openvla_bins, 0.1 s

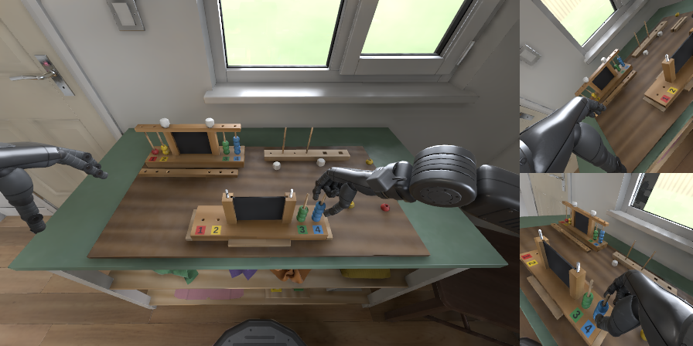R 151 74 449, -35 72 60, -35 -69 63, 19, tips 15 23 125, 15 71 125, 7 44 73, -10 41 64, -21 39 57. L -333 41 328, 0 69 72, -26 70 -67, 96, tips 15 12 123, 21 -106 124, 4 -106 125, -13 -107 122, -28 -104 102. Base. Head 0 37. Camera 488, 0 -69 -72

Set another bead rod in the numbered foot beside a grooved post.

128 127 127 128 128 128 50 128 128 128 128 128 128 128 128 128 128 128 128 128 128 128 128 128 128 128 128 128 255 128 128 128 128 128 128 128 128 128 128 128 128 128 128 128 128 128 128 128 128
